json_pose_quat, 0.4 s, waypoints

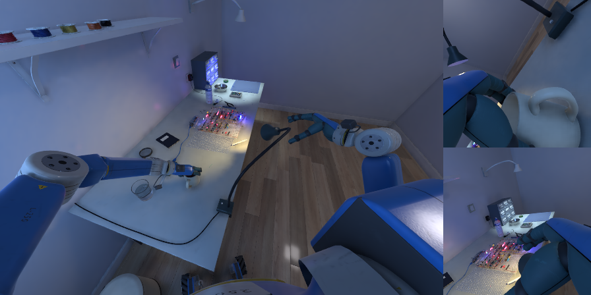R 479 -381 407, 47 69 -54, 86 -49 12, 96, tips 15 -12 123, 21 106 124, 4 106 125. L 620 14 74, 37 -24 -90, 21 96 -17, 72, tips 15 0 125, 22 -88 125, 4 -88 125. Base. Camera 132 -23 742, 68 -18 -71, -26 -97 0
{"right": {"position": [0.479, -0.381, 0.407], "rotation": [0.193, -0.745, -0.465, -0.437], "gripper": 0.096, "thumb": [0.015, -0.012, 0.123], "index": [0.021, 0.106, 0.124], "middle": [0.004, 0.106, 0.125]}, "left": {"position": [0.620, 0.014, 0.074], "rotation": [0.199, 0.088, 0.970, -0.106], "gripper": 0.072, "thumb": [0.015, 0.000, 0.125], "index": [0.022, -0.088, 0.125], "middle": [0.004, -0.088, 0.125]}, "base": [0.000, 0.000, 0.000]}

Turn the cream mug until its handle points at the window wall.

{"right": {"position": [0.479, -0.380, 0.408], "rotation": [0.192, -0.745, -0.466, -0.437]}, "left": {"position": [0.618, 0.015, 0.075], "rotation": [0.199, 0.087, 0.970, -0.106], "gripper": 0.078, "thumb": [0.014, 0.003, 0.125], "index": [0.022, -0.091, 0.125], "middle": [0.004, -0.091, 0.125]}}
